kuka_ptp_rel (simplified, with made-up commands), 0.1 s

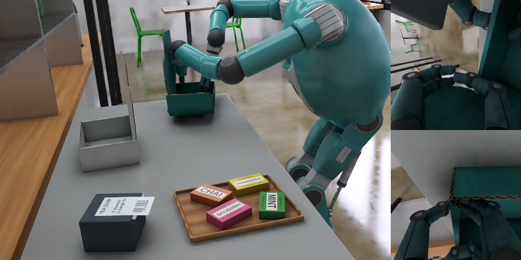R joints 101 60 -88 120 63 -70 1, 479 -119 32, 32 5 -95, 1 100 5, 3, tips 0 -9 142, 12 12 145, -12 11 146. L joints 84 23 -48 73 87 -58 -41, 557 -159 99, 3 -77 -64, 4 64 -77, 0, tips 0 4 127, 12 -9 131, -12 -9 131. Torso joints 417. Base. Camera 443 1693 550, 4 -93 -35, -100 -1 -8

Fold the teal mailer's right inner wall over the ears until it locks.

R: GRIP(0.0)
L: PTP_REL {A1 0.05, A2 0.01, A3 0.00, A4 0.00, A5 0.00, A6 -0.01, A7 0.02}
L: GRIP(17.2)
L: SET_thumb({thumb_x 0.0, thumb_y 1.0, thumb_z 0.4})
